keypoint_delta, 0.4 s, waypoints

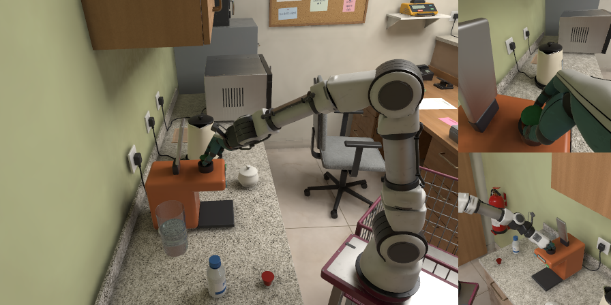R -98 556 915, -59 80 -2, -3 0 100, 14, tips 15 27 124, 15 66 126, 6 45 62, -10 42 56. Camera 812, -2 50 86, 100 3 0

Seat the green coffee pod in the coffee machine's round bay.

R500502499500500497501500507t500495500i500504500m500500500r500500500
